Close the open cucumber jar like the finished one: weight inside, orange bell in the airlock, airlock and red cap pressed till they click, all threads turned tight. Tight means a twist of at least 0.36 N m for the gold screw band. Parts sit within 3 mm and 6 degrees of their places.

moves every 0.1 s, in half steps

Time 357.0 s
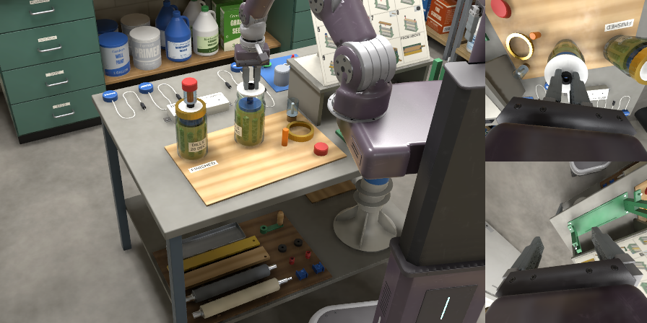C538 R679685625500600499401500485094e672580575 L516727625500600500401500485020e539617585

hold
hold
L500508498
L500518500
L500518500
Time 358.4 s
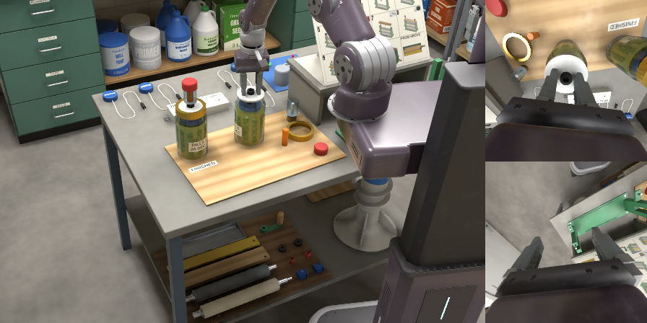C538 R679685625500600499401500485094e672580575 L516732625500600500401500485034e538621586

hold
hold
hold
L505480497500502500500
L515462498500502500540
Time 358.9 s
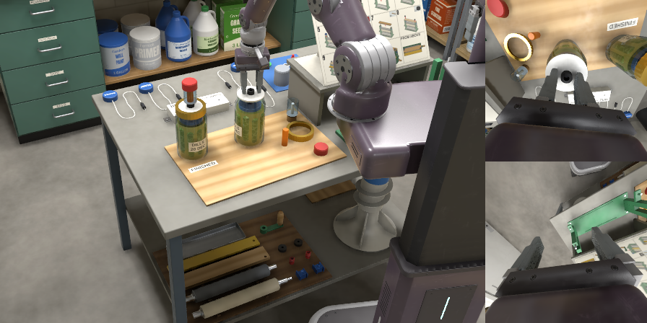C538 R679685625500600499401500485094e672580575 L516730625500600500401500486034e538620586

L547458502500502500540
L581464506500504500540
L599482509500504500528
L602506512
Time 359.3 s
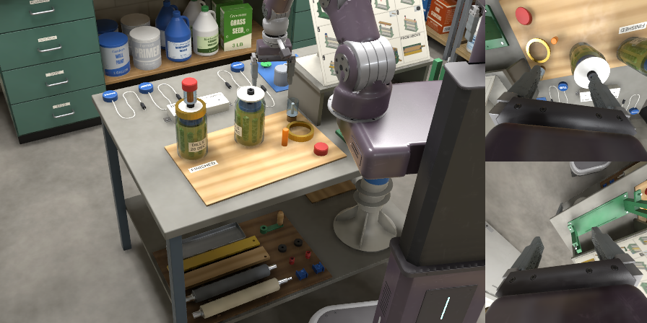C538 R679685625500600499401500485094e672580575 L534724627499600500401499488094e548612586

L592538513500502500500
L577564514500504498500
L558584515500504498500
L544594513500504498500
